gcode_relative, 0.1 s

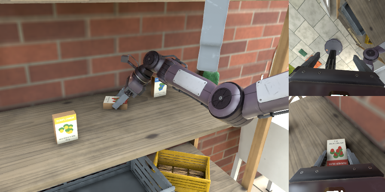R 679 -547 19, 62 16 -77, 25 -97 0, 61. L 371 -66 373, 0 0 -100, 0 -100 0, 110. Camera 371 262 450, 22 -88 -43, -96 -26 4

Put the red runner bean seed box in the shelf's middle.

T1 G91 G1 X-2.1 Y-0.3 Z5.0 A0.1 B0.5 C-2.5 S57.1
